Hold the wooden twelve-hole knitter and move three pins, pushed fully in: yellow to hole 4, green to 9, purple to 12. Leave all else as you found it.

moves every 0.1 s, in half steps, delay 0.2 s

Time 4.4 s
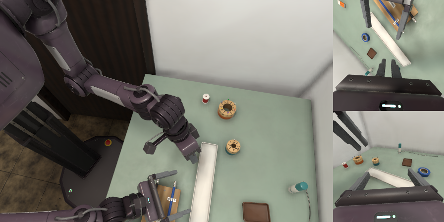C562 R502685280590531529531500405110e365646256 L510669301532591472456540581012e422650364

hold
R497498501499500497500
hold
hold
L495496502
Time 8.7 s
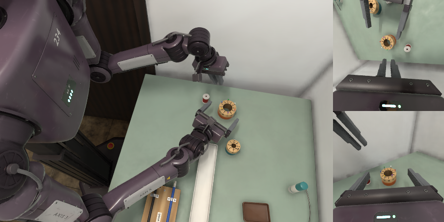C562 R544698354562530573576500436110e441658261 L540682376542591493421540546012e431662383

R498500499
hold
hold
hold
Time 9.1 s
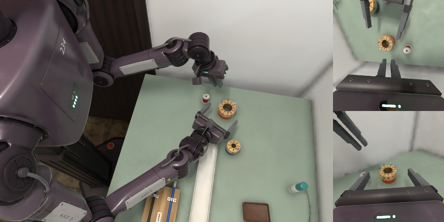C562 R544700354562530573576500435110e441661261 L540684376542591493421540546012e432665383

R504512510500500500497e519496508 L503506488502500505500
R512526522500500500490e536492517 L511512474504500512500
R524540536e552486532 L517518464502500520500
R531548545500502500486e563482547 L519526458505500526500
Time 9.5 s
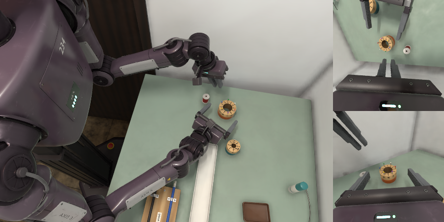C562 R545702356562530573576500436110e444660262 L541685374539592493419537546012e435664384

R529540540e557482547 L515534459506500528500
R521526528e543482537 L509540467504500528500
R511514520e531486530 L502544475505500526500
R507506514500500500460e522488524 L499548482505500526500
